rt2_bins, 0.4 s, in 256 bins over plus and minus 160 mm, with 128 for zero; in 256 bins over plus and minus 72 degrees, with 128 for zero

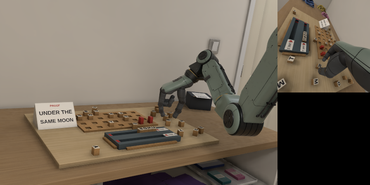R 596 -116 68, 0 0 -100, 61 79 0, 16, tips 19 32 149, 20 81 150, 8 52 89, -14 48 80. Camera -211 729 398, 75 -62 -22, -61 -78 12

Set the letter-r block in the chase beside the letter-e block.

0 128 128 114 128 128 128 237 128 132 128 128 124 128 128 128 128 128 128 128
